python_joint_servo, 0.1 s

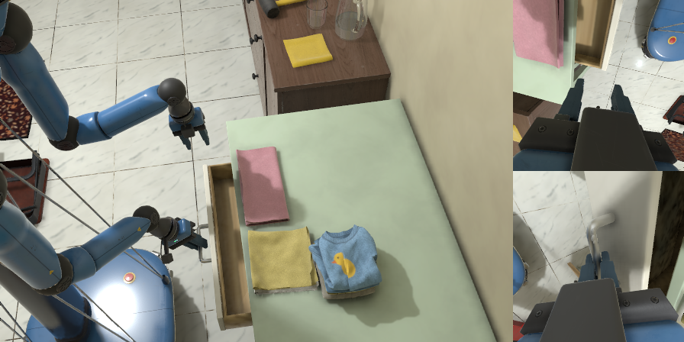R joints -47 -4 72 -35 -49 -24, 408 -3 719, 58 -1 -82, 82 0 58, 12. L joints 4 -4 115 1 -101 -94, 441 238 915, 17 0 -99, -99 1 -17, 47. Torso joints 755. Base. Camera 535 -806 2172, 4 58 -81, 99 -14 -5
right.servo_j([-0.826, -0.071, 1.261, -0.613, -0.852, -0.412])
right.gripper.move(0.012)
left.servo_j([0.070, -0.066, 2.008, 0.014, -1.769, -1.646])
left.gripper.move(0.047)
torso.move(0.755)
base.move(0.000, 0.000, 0.000)

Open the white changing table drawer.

right.servo_j([-0.855, -0.105, 1.325, -0.534, -0.915, -0.439])
right.gripper.move(0.002)
left.servo_j([0.069, -0.068, 2.010, 0.014, -1.769, -1.646])
